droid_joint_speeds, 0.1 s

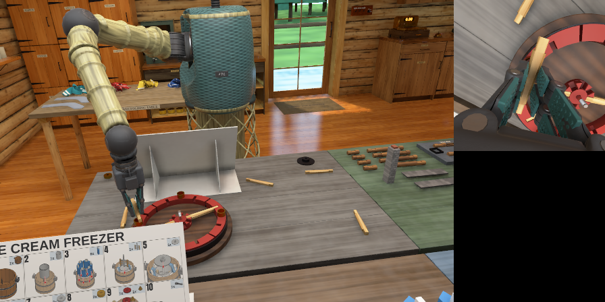R joints 112 33 32 82 -58 -53 6, 844 -344 122, -3 -1 -100, -35 94 1, 15. Torso joints 746. Base. Camera 1705 -114 696, -90 7 -43, 10 99 -5

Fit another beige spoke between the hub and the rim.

[-0.17, -0.40, 0.21, -0.29, 0.11, -0.16, 0.09, 0.91, -0.007, 0.000, 0.000, 0.00]
